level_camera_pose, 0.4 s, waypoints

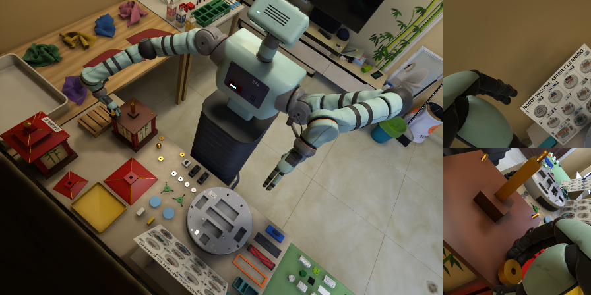R -292 1127 785, 0 100 -2, 81 -1 -58, 33, tips 13 17 105, 20 62 105, 6 62 105. L 319 679 324, 0 100 -1, 60 1 80, 81, tips 13 10 103, 18 -89 104, 3 -90 105. Base. Camera 1320, 19 85 50, 98 -22 0
R427782446500600498581499442033t500500500i500500500m500500500 L580670331500600499560501580081t500500500i500500500m500500500 B500500500

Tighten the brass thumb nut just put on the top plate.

R427781446500600499594500466033
